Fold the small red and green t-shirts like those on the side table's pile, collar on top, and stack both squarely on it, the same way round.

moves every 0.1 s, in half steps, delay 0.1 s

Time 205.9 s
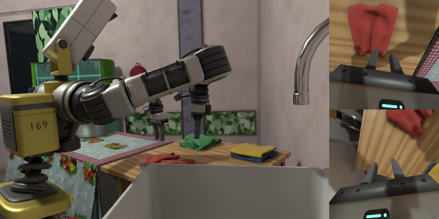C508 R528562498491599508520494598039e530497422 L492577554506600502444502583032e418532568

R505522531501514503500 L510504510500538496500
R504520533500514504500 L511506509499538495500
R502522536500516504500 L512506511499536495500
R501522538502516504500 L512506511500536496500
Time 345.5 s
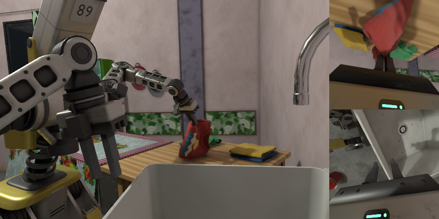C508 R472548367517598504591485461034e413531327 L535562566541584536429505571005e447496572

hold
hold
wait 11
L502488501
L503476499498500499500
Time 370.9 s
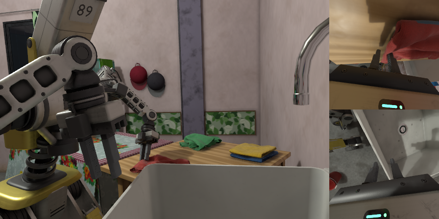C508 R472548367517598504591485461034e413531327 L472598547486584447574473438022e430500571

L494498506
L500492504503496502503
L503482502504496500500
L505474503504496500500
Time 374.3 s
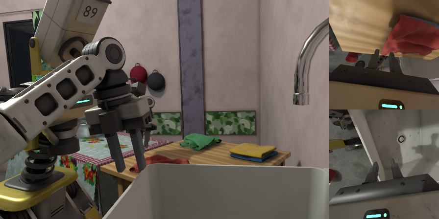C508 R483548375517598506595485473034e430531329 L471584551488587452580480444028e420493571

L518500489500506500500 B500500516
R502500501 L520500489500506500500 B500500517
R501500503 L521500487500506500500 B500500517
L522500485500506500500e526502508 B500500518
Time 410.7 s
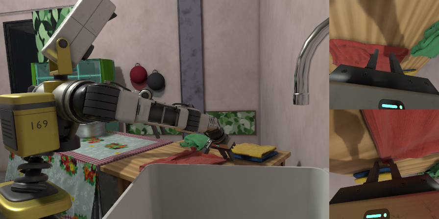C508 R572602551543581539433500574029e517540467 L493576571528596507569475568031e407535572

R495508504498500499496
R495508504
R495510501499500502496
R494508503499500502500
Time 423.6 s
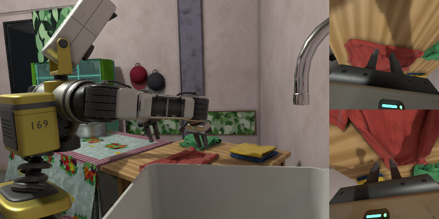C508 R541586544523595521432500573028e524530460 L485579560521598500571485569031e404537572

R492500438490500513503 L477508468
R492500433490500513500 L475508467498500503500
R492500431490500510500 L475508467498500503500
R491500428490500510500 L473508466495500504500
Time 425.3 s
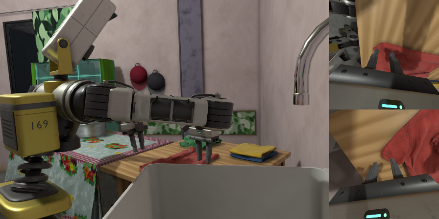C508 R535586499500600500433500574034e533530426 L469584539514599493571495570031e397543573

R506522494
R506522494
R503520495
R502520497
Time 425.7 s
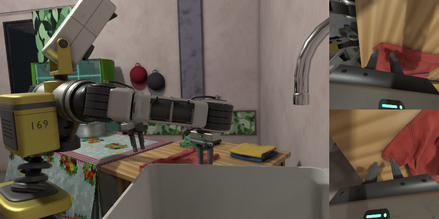C508 R536590498500600500433500574034e533531426 L469584539514599493571495570031e397543573

R503520499
R503520499
R500518500
R500518500
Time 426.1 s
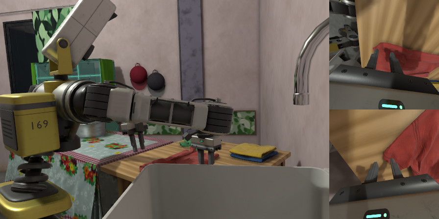C508 R536595497500600500433500574034e533533425 L469584539514599493571495570031e397543573

R500518500
R500518500
R500518500
R500518500
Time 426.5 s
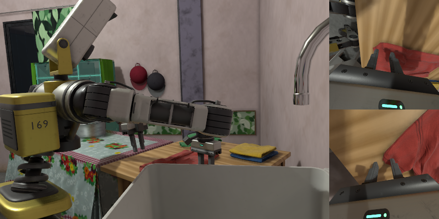C508 R536599497500600500433500574034e532534426 L469584539514599493571495570031e397543573

hold
hold
hold
R500502500
R501504498
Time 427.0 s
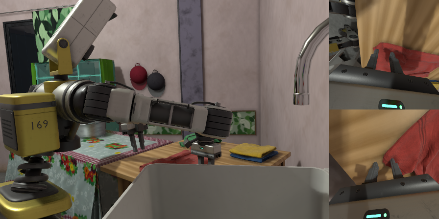C508 R536601497500600500433500574034e532535426 L469584539514599493571495570031e397543573

R501506498
R500506500
R499506502
R500506500
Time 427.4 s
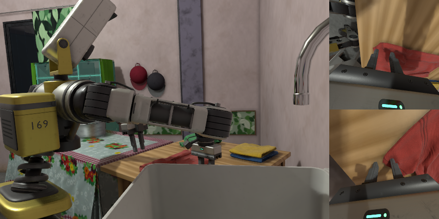C508 R536602497500600500433500574034e532536426 L469584539514599493571495570031e397543573

hold
R500502500
R500502500
R500504500
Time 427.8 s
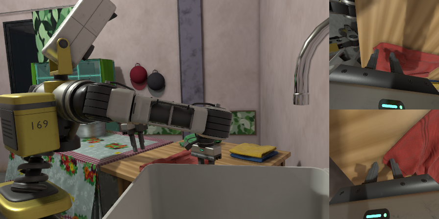C508 R536603497500600500433500574034e532536426 L469584539514599493571495570031e397543573

R500504500
R500504500
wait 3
R496504502
R495506504498500499495
R495506504
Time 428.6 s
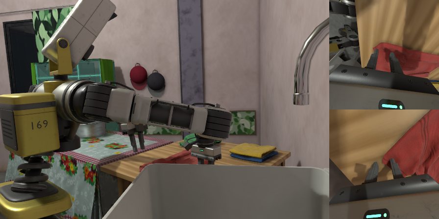C508 R536603497500600500433500574034e532536426 L469584539514599493571495570031e397543573

R495504504500500500492
R495506504
R495506504500500500495
R494506506
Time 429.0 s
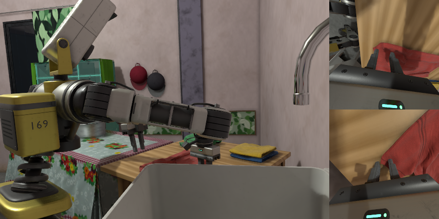C508 R535603498500600501433499574019e532536427 L469584539514599493571495570031e397543573

R495506504498498499495
R493506505
R493506505499500502493
R495506504499500502493
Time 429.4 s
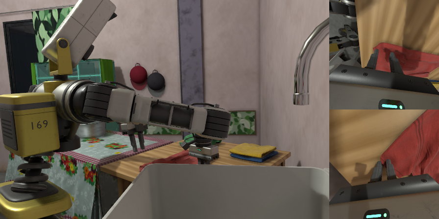C508 R534603500500600500433500574004e532537428 L469584539514599493571495570031e397543573

R497506501500500500495
R498508499
hold
hold
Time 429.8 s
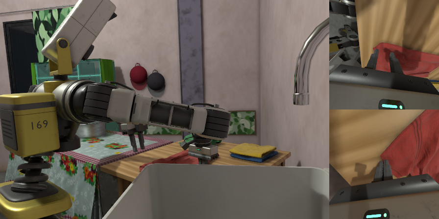C508 R534603500500600501433500574002e532537428 L469584539514599493571495570031e397543573

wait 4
R497496501497500501500 L493500508
R497484501497500498500 L485500514
R495472504 L481498517
R494466506497500498500 L480496514
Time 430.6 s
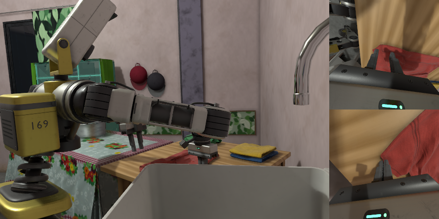C508 R534601500501600499433501574002e532536429 L467584541514599493571495571031e395542573

R492462509497500498500 L482498515
R488460514498500496500 L484500516e478490506
R482458515498500496500 L485500514
R479458520495500497500 L486498513
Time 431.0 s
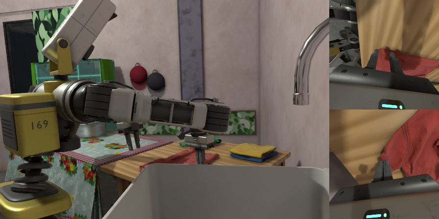C508 R531593502503600497433504574002e532533431 L463583544514599493571495570031e390541574

R473458526495500497500 L484498512
R469460530495500497500 L486500513
R463464536498500496500 L487500511
R459468539496500495500 L490498510
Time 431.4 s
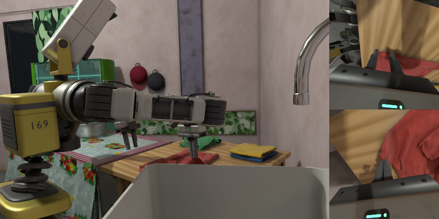C508 R525584508505600494433508573002e532529439 L460583547514599493571495570031e385540575

R457474542496500495500 L490498510
R456482544496500495500 L491500508498502499500
R453490545496500495500 L492500507
R453498545496500495500 L494500506499500502500
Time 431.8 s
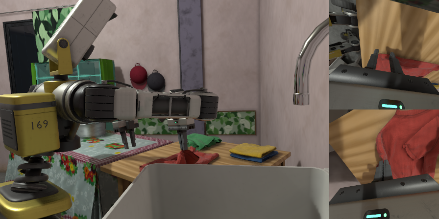C508 R516579517509599491433513573002e529527451 L458583549514599492571495570031e382540575

R456508544496500495500 L495500504
R459514539 L496500502500500500500
R461520535497500498500 L496498502
R468526532496500495500
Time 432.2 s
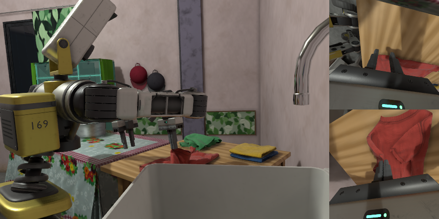C508 R506580526512599488434517573002e522527463 L456583549514599492571495570031e381539575

R472530528496500495500 L499500502
R475534523498500496500
R480534519498500496500
R485536514497500498500
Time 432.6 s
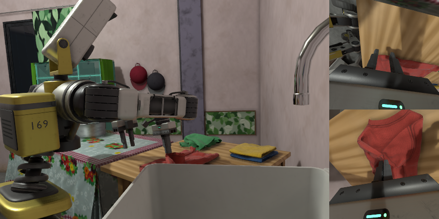C508 R500587532515598485434521572002e516530472 L456582550514599492571495570031e381539575

R491534511497500498500
R494532506
R495530504499500497500
R497526501499500497500
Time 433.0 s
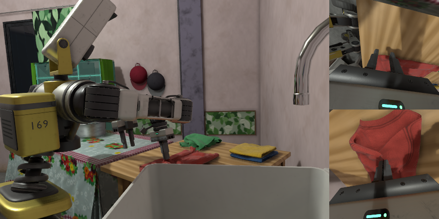C508 R499595534516597482435524572002e512533475 L456583550514599492571495570031e381539575

R500514500
R502504501498500499500
hold
hold
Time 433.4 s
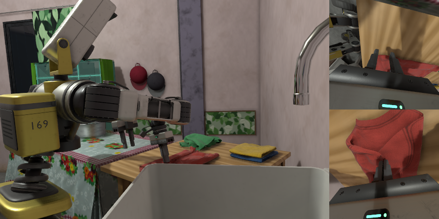C508 R498597535517597482435525572002e510534476 L456583550514599492571495570031e381539575

hold
R493500508502500501500
R486502513503500502500
R485502514503500502500
R488502514505500503500
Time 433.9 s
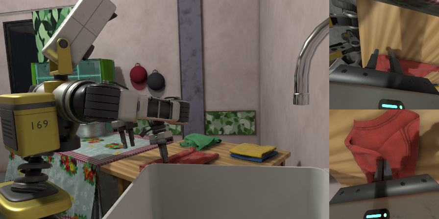C508 R497597536516597483435524572002e509534477 L456583550514599492571495570031e381539575

R490502510
R492502507503500502510
R495502504503500502507
hold
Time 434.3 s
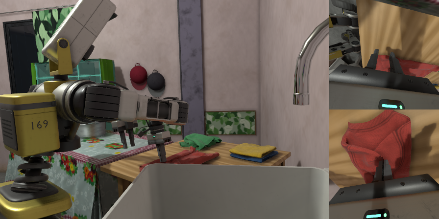C508 R495598538515598486434521572007e508535478 L456583550514599492571495570031e381539575

hold
R500500500500500500507
hold
R499500502
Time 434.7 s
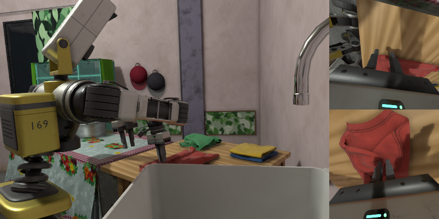C508 R494598538514598486434520573015e509535478 L456583550514599492571495570031e381539575

R493502508502500504500
R487502515505500507500
R484502516507500508500
R485498514508500507503
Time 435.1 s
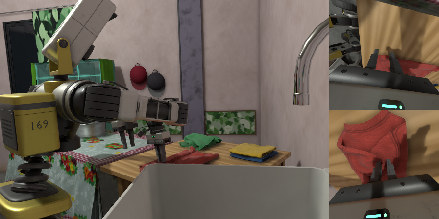C508 R493598540512599488434517573015e508535478 L456583550514599492571495570031e381539575

R492488507508508507500
R497476498508518507500
R502462492509522505500
R503454488509524505504
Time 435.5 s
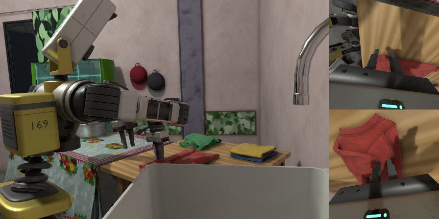C508 R491596542506600493438509578018e510535477 L456583550514599492571495570031e381539575

R504458486509524508500
R504468486508524507500
R503482483506528506500
R504492481502532504503
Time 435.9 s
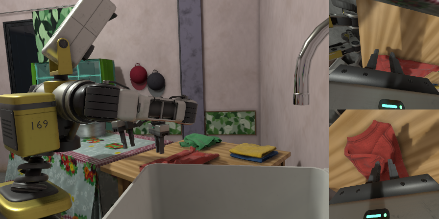C508 R492587539501600500453501588022e516533471 L456583550514599492571495570031e381539575

R504498477502534504500
R506498473502534504500
R508498470501534503500
R507500467501534503504 L500500500500500500503
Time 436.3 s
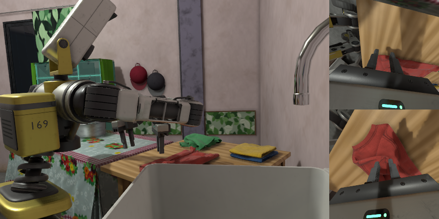C508 R493586534498600502476497597025e520534466 L456583550514599492571495570031e381539575

R507500465502534504500 L501500498
R508498463502534504500 L504500498502500501500
R508498463501534503500 L505502496
R509500461501534503504e516512461 L506502494502502501500
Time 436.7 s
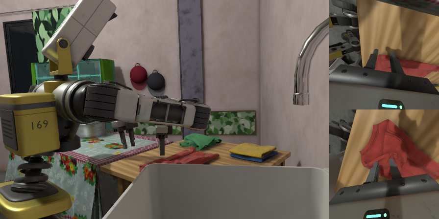C508 R494585526497600504502496600029e524536458 L457583549514599493571495570034e381539575

R509500461502534504500e514514460 L507502492
R509500464502534504500 L509502492
R508500466502534504500 L510504490502500501500
R507498467501534503503 L512504486502500501503
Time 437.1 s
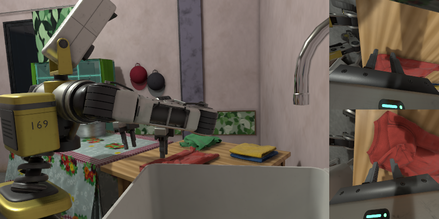C508 R496585518496600507528495596033e527538449 L458583548513599493572495569034e383540575

R506500469500534504500 L513504485
R504500472502534504500 L513504485501502503500
R502500476502534504500 L514506483
R503500479501534503504 L517506482
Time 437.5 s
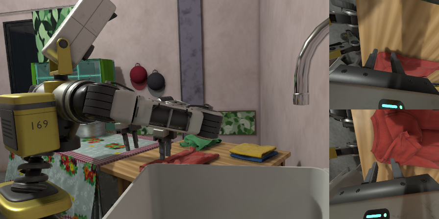C508 R497585511495599510554494584036e529539439 L461584544512599494573495569037e390541574

R502500485501534503500 L517506482
R502500489502532504500 L518506480502500501500
R499502495501520503500 L518506480
R498504496 L519506479502502501500
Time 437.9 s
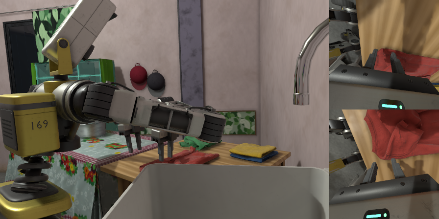C508 R498585508495599512572495570040e530540436 L465585541511599495573495568037e394542573

R497506498 L519506479
R498508499 L519506479500502500503
R498510499 L519506479500500500500
R497510501 L518508480502500501500
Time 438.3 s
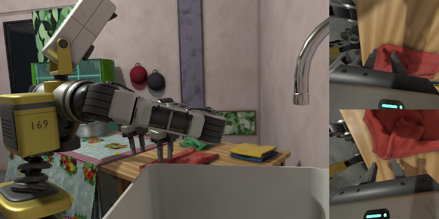C508 R497586507495599512574495567040e530541436 L469587536511599495574495567040e400543572

L511504488
L505500496
hold
hold
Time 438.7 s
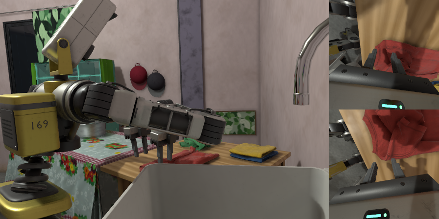C508 R497587507495599512574495568040e529541436 L471587533510599496574495567040e404544570

R499516497 L497518501
R499532495 L496534502
R499538495 L496536502
R498532496 L496530502
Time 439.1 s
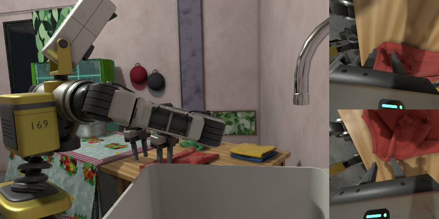C508 R497592507495599512573496568040e529543435 L471592534510599496574495568040e403546570

R498524499 L497526501
R498522499 L499522502
R498518499 L500520500
R498516499 L500518500
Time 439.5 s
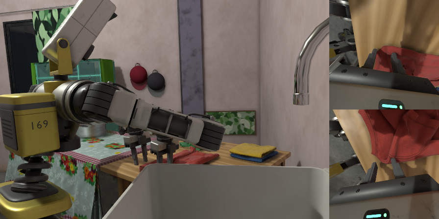C508 R496597506495599512574495568040e528545434 L470597534510599496574495567040e401548569

R500512500 L500514500
R500508500 L500510500
R500504500
L500502500
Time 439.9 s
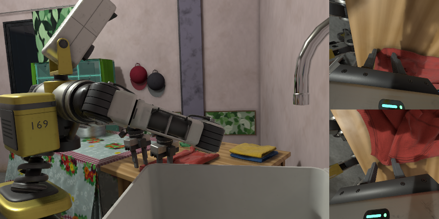C508 R496600506495599512573495568040e528547434 L470600534510599496574495567040e401549569

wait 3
R500502500 L500502500
R500506500 L500504500
R500508500
R500506500 L500502500
